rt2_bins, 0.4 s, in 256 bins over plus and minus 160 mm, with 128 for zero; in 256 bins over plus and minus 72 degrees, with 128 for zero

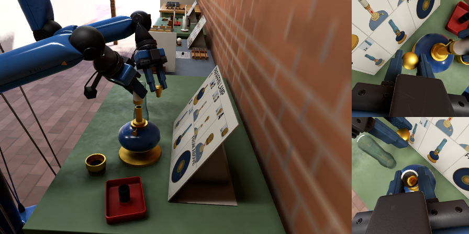R 496 49 1040, 36 57 -74, 84 -54 0, 28. L 545 137 1020, 35 -46 -82, -80 -59 -1, 30. Base. Camera 655 -619 1350, -5 86 -50, 100 9 4

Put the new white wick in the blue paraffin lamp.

0 127 130 123 128 128 129 192 128 127 127 128 128 129 187 128 128 128
